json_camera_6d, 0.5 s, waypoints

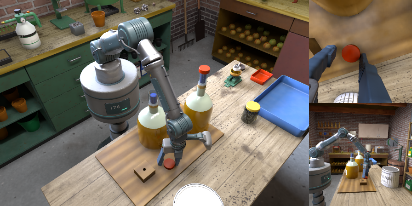R 95 263 1017, 1 72 69, 100 -5 4, 62. Camera 1813, -2 -72 -69
{"arm": {"position": [0.095, 0.263, 1.017], "rotation": [-0.067, -0.692, 0.719, 0.998, -0.053, 0.042], "gripper": 0.062}}

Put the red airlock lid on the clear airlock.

{"arm": {"position": [0.095, 0.275, 1.028], "rotation": [-0.067, -0.690, 0.721, 0.998, -0.055, 0.040], "gripper": 0.062}}
